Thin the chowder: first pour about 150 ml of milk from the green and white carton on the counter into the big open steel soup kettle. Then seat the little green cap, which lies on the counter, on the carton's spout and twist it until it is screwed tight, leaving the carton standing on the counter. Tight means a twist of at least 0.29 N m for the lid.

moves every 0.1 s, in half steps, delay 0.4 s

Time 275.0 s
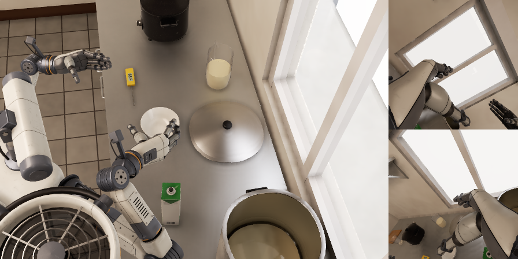C555 R485765439488538592599499513096t515488623i521606624m504606625r487607622l472604602e495801360 L433784503570484431430504428096t515512623i521394624m504394625r487393622l472396602e356852492

hold
R500504500 L500504500
R500516500e500516500 L500516500e500516500
R500530500e500530500 L500530500e501532501
R500542500e500542500 L500542500e500542500
R500552500e501552501 L500552500e497546494
R500552500e501552501 L500552500e497546494
R500542500e500542500 L500542500e500542500
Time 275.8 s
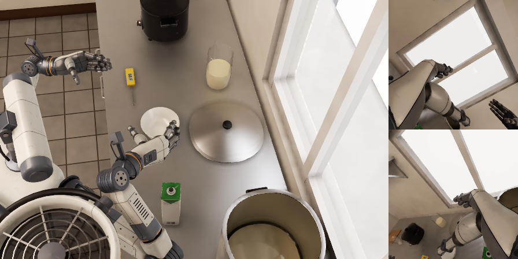C555 R485768439488538592599499513096t515488623i521606624m504606625r487607622l472604602e495802360 L433787503570484431430504428096t515512623i521394624m504394625r487393622l472396602e356853492

R500540500e500540500 L500540500e501540501
R500540500e500540500 L500540500e500540500
R500540500e500540500 L500540500e500540500
R500540500e500538500 L500538500e500540500
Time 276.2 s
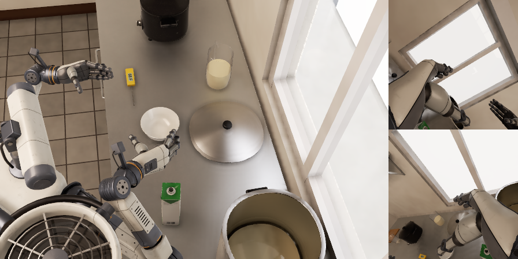C555 R485779439488538592599499513096t515488623i521606624m504606625r487607622l472604602e495813361 L433798503570484431430504428096t515512623i521394624m504394625r487393622l472396602e356863491

R500538500e500538500 L500538500e501538501
R500530500e499530499 L500532500e501534507
R500518500e499516496 L500518500e501524510
hold
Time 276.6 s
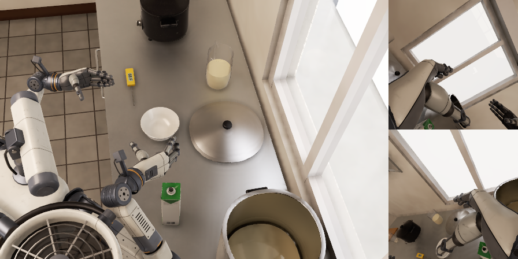C555 R485788439488538592599499513096t515488623i521606624m504606625r487607622l472604602e495822361 L433807503570484431430504428096t515512623i521394624m504394625r487393622l472396602e356872491

R500500500
hold
hold
hold
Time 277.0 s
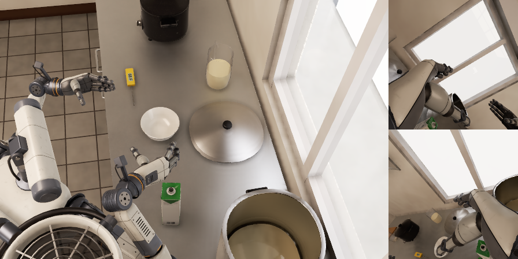C555 R485793439488538592599499513096t515488623i521606624m504606625r487607622l472604602e495829360 L433812503570484431430504428096t515512623i521394624m504394625r487393622l472396602e356879492

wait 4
Re496498493 Le500498500
R501500501
R503498506504498501500
R508492511510496504500
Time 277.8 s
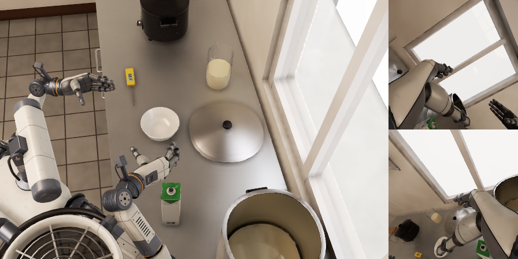C555 R485793439488538592599499513096t515488623i521606624m504606625r487607622l472604602e495829360 L433812503570484431430504428096t515512623i521394624m504394625r487393622l472396602e356879492

R515490521514492509500
R521486533520490509500
R528482537527490510500
R535482539530488513500e494532497
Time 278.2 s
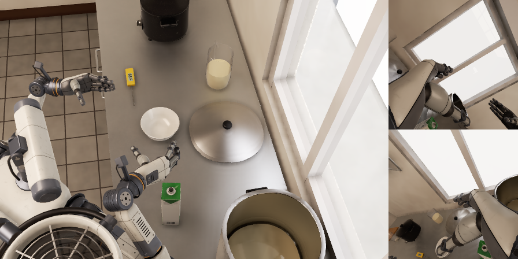C555 R485793440488537592599499513096t515488623i521606624m504606625r487607622l472604602e494829359 L433812503570484431430504428096t515512623i521394624m504394625r487393622l472396602e356879492

R543486539532488513500e492538494
R549492536535492513500e489538494
R555498530535496510500e489542497
R562508523535498510500e486546497
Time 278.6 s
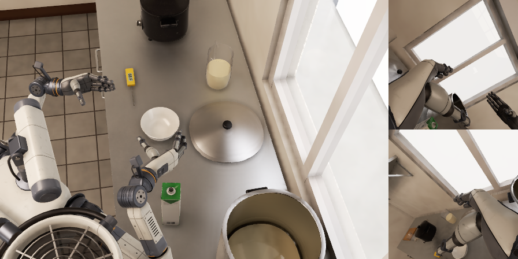C555 R490790446480522595598503520096t515488623i521606624m504606625r487607622l472604602e494834360 L433812503570484431430504428096t515512623i521394624m504394625r487393622l472396602e356879492

R568522518537500509500
R569536511534502506500
R565552501533504502500
R561568494531508500500
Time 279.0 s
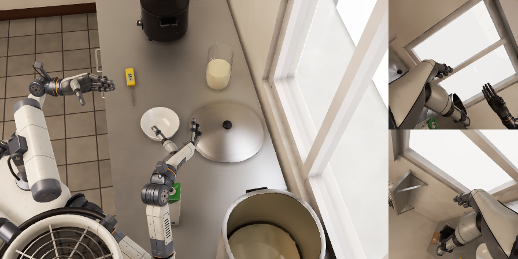C555 R502787454472492596596505528096t515488623i521606624m504606625r487607622l472604602e492842359 L433812503570484431430504428096t515512623i521394624m504394625r487393622l472396602e356879492

R551580486527510499500
R540590481521510496500
R526594475517510495500
R513598470513510493500e465480453
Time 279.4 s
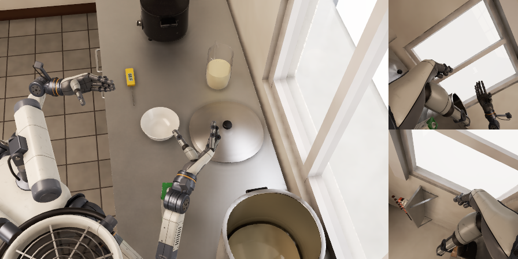C555 R517796456474468591596500527096t515488623i521606624m504606625r487607622l472604602e487854358 L433812503570484431430504428096t515512623i521394624m504394625r487393622l472396602e356879492

R499598467509508492500e466484460
R488594467507506493500e466496471
R479592467503506494500
R472592466499508493500
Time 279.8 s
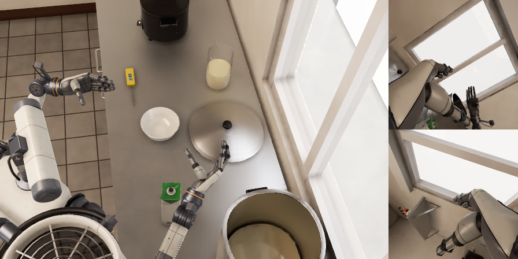C555 R524816451480456587598493519096t515488623i521606624m504606625r487607622l472604602e477862353 L433812503570484431430504428096t515512623i521394624m504394625r487393622l472396602e356879492

R465590467499506493500
R461588469496506493500
R456586470493506496500
R454586470489506497500
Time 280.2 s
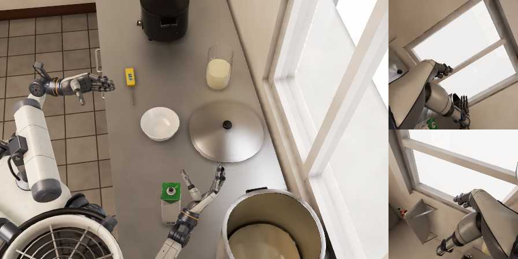C555 R521837443482455587598486514096t515488623i521606624m504606625r487607622l472604602e469861346 L433812503570484431430504428096t515512623i521394624m504394625r487393622l472396602e356879492

R452586471486508500500
R455584477483510500500
R458586483477510503500
R462584490473510504500
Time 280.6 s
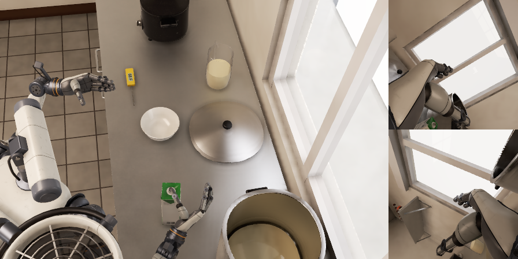C555 R511857436484459590598483509096t515488623i521606624m504606625r487607622l472604602e459863343 L433812503570484431430504428096t515512623i521394624m504394625r487393622l472396602e356879492

R472580497470510507500
R480578503467510510500
R487574507467508510500
R490566510469506511500
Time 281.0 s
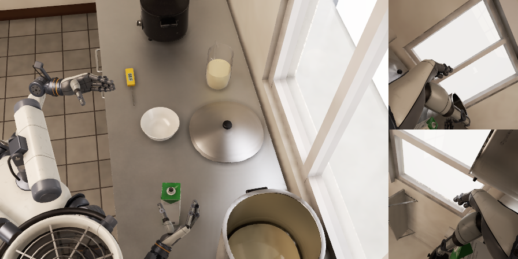C555 R501877432492473596599485504096t515488623i521606624m504606625r487607622l472604602e449863340 L433812503570484431430504428096t515512623i521394624m504394625r487393622l472396602e356879492

R496556510472504511500
R498544510476502510500
R500532508482502507500
R500518506489500506500
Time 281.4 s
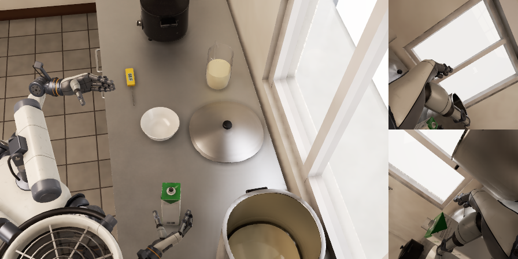C555 R497894432500496600600493500096t515488623i521606624m504606625r487607622l472604602e441865340 L433812503570484431430504428096t515512623i521394624m504394625r487393622l472396602e356879492

R500508503494500503500
R500502500
hold
hold
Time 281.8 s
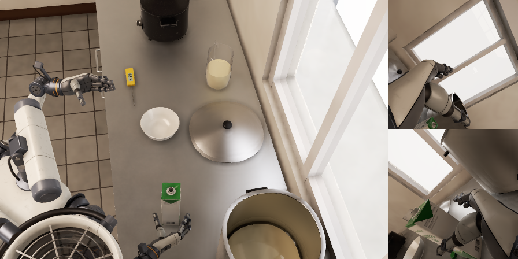C555 R497904434502512599600499498096t515488623i521606624m504606625r487607622l472604602e438867342 L433812503570484431430504428096t515512623i521394624m504394625r487393622l472396602e356879492

R500512514
R500528528
R501540544
R499544554
R498534555e510540541
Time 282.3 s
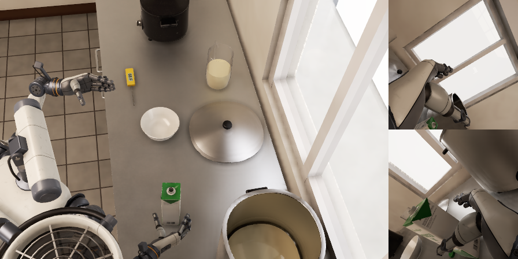C555 R497905434502514599600500498096t515488623i521606624m504606625r487607622l472604602e437868342 L433812503570484431430504428096t515512623i521394624m504394625r487393622l472396602e356879492

R500518548t500505501i500495501m500495500r500495500l500497502
R501510535
R500506525i500494501m500495500r500495500l500497502
R500504514t500503501i500499500m500499500r500496500l500497502
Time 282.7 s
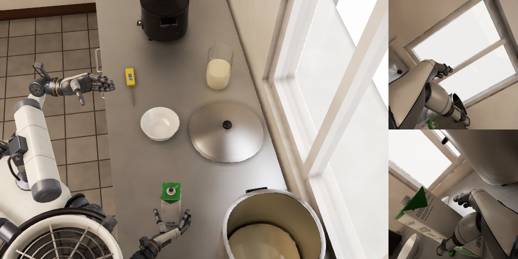C555 R497913443502514599600500498096t515488623i521606624m504606625r487607622l472604602e438876350 L433812503570484431430504428096t515512623i521394624m504394625r487393622l472396602e356879492

Rt500509502i500496501m500498500
Rt500501500i500501500m500499500
Rt500507501i500496501m500498500r500496500l500496502
Rt500519501i500490501m500495500r500496500
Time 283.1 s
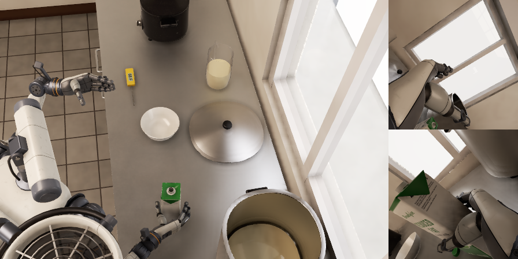C555 R497916452502514599600500498093t515493624i521600625m504602625r488602622l472601604e439882356 L433812503570484431430504428096t515512623i521394624m504394625r487393622l472396602e356879492

Rt501536499i499481501m500490500
Rt502541495i499479500m500488500r500498500
Rt501533495m500492500r500499500
R501500499t501534491i500477498m500491499r500494500l501495502
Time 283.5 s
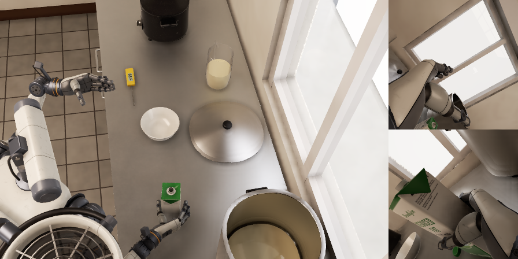C555 R497916452502514599600500498087t515497625i521599626m504600625r488598622l472599605e439882356 L433812503570484431430504428096t515512623i521394624m504394625r487393622l472396602e356879492

Rt501534491
Rm500491499
Rt501536491i500477498r500497500l500498501
Rr500494500
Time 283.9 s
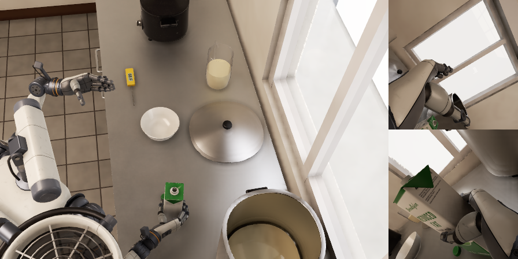C555 R497916452502514599600500498063t517512626i520590626m504591625r488595622l472596607e439882356 L433812503570484431430504428096t515512623i521394624m504394625r487393622l472396602e356879492

hold
R501498499
R501492499
R501482499
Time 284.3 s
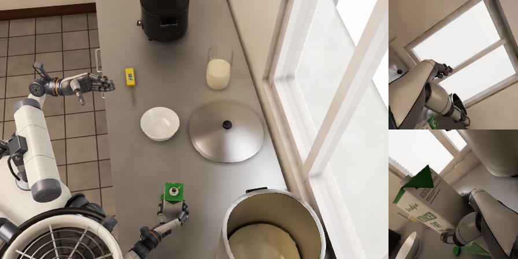C555 R497916452502514599600500498062t516512625i521589626m504589625r488590622l473592608e439882356 L433812503570484431430504428096t515512623i521394624m504394625r487393622l472396602e356879492

R503464500501498501500
R504444501503498503500
R510432504501496507500t506537491i500479498l501499500
R517428506503492514500
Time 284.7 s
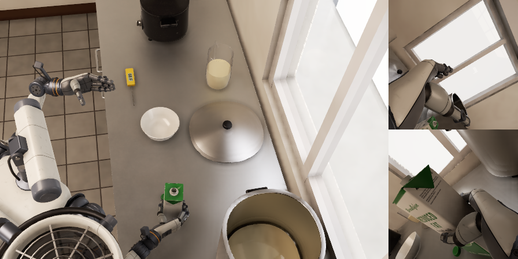C555 R497916452502514599600500498062t516511625i521588626m504589625r487589622l472592608e439882356 L433812503570484431430504428096t515512623i521394624m504394625r487393622l472396602e356879492

R528426509501488521500
R537426509501488527500l500498501
R541420507501488530500
R542418503500488531500
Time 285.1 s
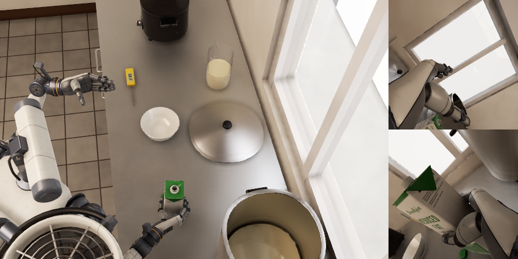C555 R498906452500514599600504500062t513511625i520588626m504589625r487589622l472593608e437881354 L433812503570484431430504428096t515512623i521394624m504394625r487393622l472396602e356879492

R547414499498492530500e575480496
R548412495497496525500i501478499l501499500e578472497
R548410486496500521500e571470498
R547410479494504517500
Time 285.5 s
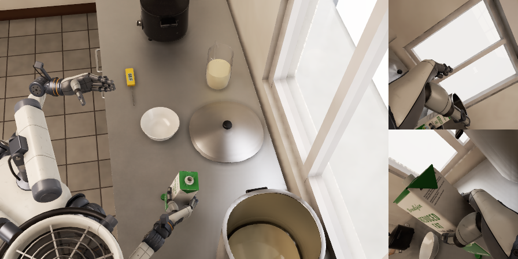C555 R506891454489512599597524508062t515511625i520588626m503589625r487589622l471592608e444879353 L433812503570484431430503428096t515512623i521394624m504394625r487393622l472396602e356879492

R548410472494512511500
R547414465496518507500
R546420458497524506500
R546428455499528504500
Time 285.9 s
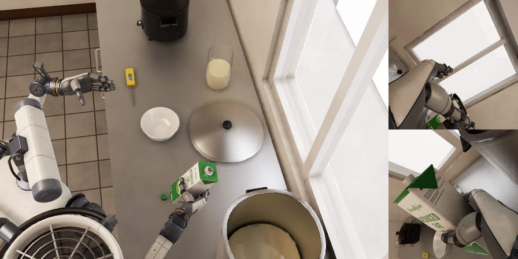C555 R515874454483510598590542511062t515512625i520589626m503589625r487589622l471592608e461874353 L433812503570484431430503428096t515512623i521394624m504394625r487393622l472396602e356879492

R546438452501532504500
R543448452504534504500
R540460455504534507500
R539468459507534510500
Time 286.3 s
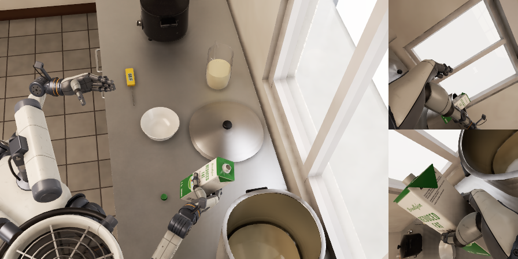C555 R528854446495513599586550498062t516512625i520589626m504589625r487589622l472592608e470868352 L433812503570484431430503428096t515512623i521394624m504394625r487393622l472396602e356879492

R537478466508532514500
R536486471510530518500
R531492475510526521500
R528496480510522524500
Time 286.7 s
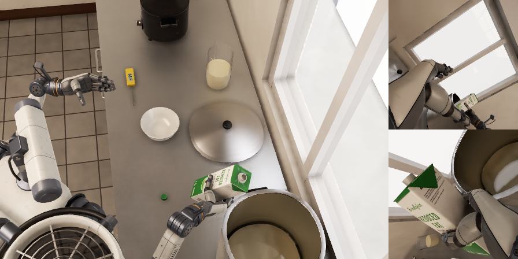C555 R537843437516512598583553480062t516512625i520589626m504589625r487589622l472592608e474865353 L433812503570484431430503428096t515512623i521394624m504394625r487393622l472396602e356879492

R520504489511516526500
R510514496512512527500
R499518501515508527500t503536492i500476498l501500500
R489520506517504528500
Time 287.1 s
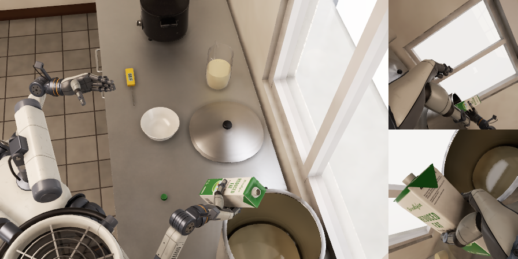C555 R547840428539509592567565465062t516512625i520589626m504589625r487589622l472592608e477863354 L433812503570484431430503428096t515512623i521394624m504394625r487393622l472396602e356879492

R487520507515500527500
R487514507515498524500m500491499l500501500
R487508507515500521500
R490506504513500519500
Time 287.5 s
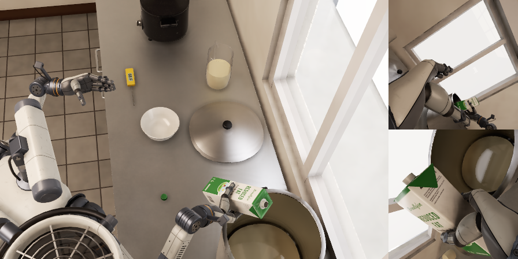C555 R550842427546509588551579465062t516512625i520589626m504590625r487589622l472592608e480861356 L433812503570484431430503428096t515512623i521394624m504394625r487393622l472396602e356879492

R493504504510500516500t504535492r500494500l500502499
R494500503508500514500
R494498503507498513500t505534492r500494500l500503499
R496498501506498509500t504542487i500469496m501481498l500491503
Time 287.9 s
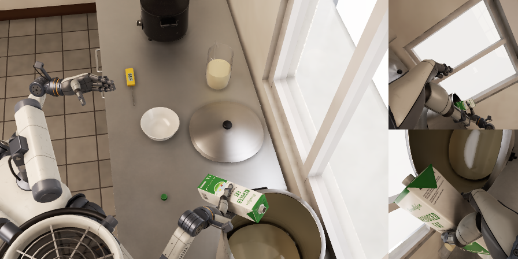C555 R548847428546506589533592477062t515513625i520590626m504590625r487590622l472594607e479863357 L433812503570484431430503428096t515512623i521394624m504394625r487393622l472396602e356879492

R496498501503500506500l500501500
R497496500501500504500l500497501
R497496500501500501500t503543486r500494500l501496501
Rm500481497l500496501
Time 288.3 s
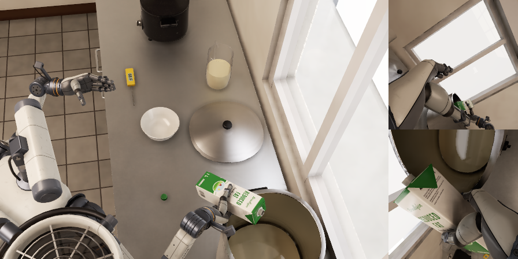C555 R547848429545504589524596483062t515513625i521590626m504591625r487591622l472596607e480864358 L433812503570484431430503428096t515512623i521394624m504394625r487393622l472396602e356879492

Ri500469495l500496501
hold
hold
hold
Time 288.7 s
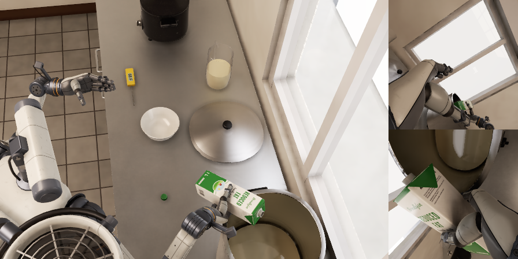C555 R546848429545504589521597486062t516513625i521589626m504589625r487590622l472593608e480864358 L433812503570484431430503428096t515512623i521394624m504394625r487393622l472396602e356879492

hold
R497494500
hold
hold
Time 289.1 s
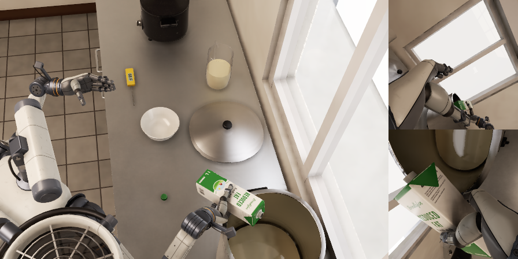C555 R546848429545504589521597486062t518512625i521588625m504588625r487588622l472591609e479864358 L433812503570484431430503428096t515512623i521394624m504394625r487393622l472396602e356879492

hold
hold
hold
hold
